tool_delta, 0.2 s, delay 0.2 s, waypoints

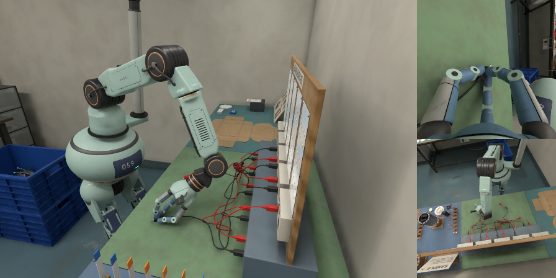R -166 539 602, -73 64 -22, -57 -40 72, 6, tips 0 -12 146, 5 3 143, -11 9 146. Base. Camera 556, 0 40 92, 100 1 0

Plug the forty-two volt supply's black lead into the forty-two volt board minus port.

R504503492500500500495t500509496i495498497m511488493 B499500500
